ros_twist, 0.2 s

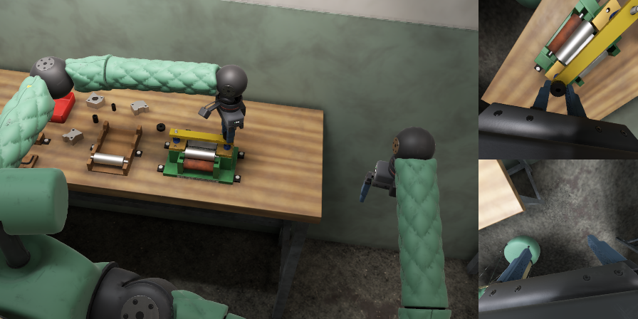R 510 -714 235, 0 0 -100, 0 -100 0, 110. L 696 -253 146, 0 0 -100, 81 59 0, 29. Base. Camera -305 -482 1228, 64 12 -76, 25 -97 6

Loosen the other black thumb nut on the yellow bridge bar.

right_twist: {linear: {x: 0.000, y: 0.000, z: 0.000}, angular: {x: 0.00, y: 0.00, z: 0.00}}
right_gripper: {position: 0.110}
left_twist: {linear: {x: 0.000, y: 0.000, z: 0.000}, angular: {x: -0.03, y: -0.01, z: 1.51}}
left_gripper: {position: 0.017}
cmd_vel: {linear: {x: 0.000, y: 0.000}, angular: {z: 0.00}}
